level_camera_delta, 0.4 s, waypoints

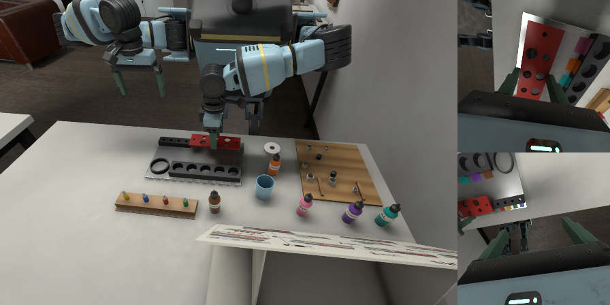R -260 354 613, 0 100 0, -100 0 5, 110. L -37 490 547, 0 100 -1, -10 -1 -99, 55. Base. Camera 543, 1 71 70, 100 -2 0

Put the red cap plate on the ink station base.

R500500500500500500500 L509511496500500500490
